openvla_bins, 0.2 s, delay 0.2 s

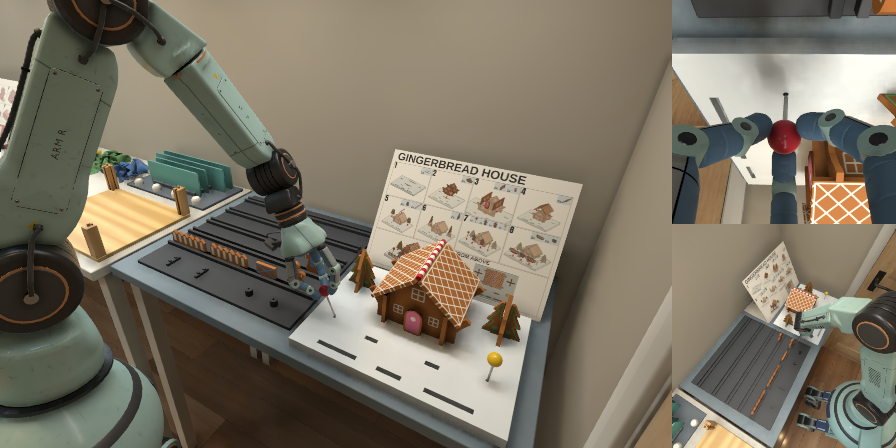R -24 130 769, 38 90 22, 83 -43 35, 19, tips 0 -18 146, 16 9 146, -14 8 146. Base. Camera 573, 1 -87 -49

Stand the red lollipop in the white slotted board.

127 128 129 128 128 128 8 128 128 128 128 128 128 128 128 128 128 128 128
